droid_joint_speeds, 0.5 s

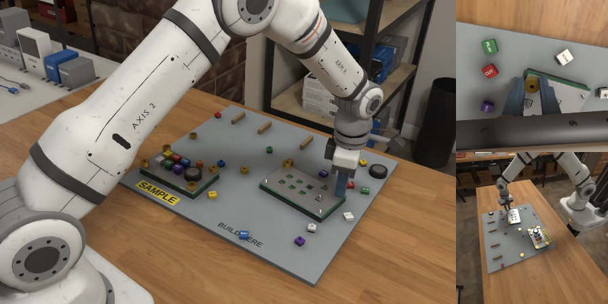R joints 17 46 89 1 45 55, 640 -173 901, 1 1 -100, -95 -30 -1, 19. Torso joints 539. Base. Camera -94 -450 1508, 64 52 -57, 63 -78 0

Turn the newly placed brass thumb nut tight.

[-0.01, 0.01, -0.01, -0.02, 0.02, 2.13, 0.91, 0.000, 0.000, 0.000, 0.000]
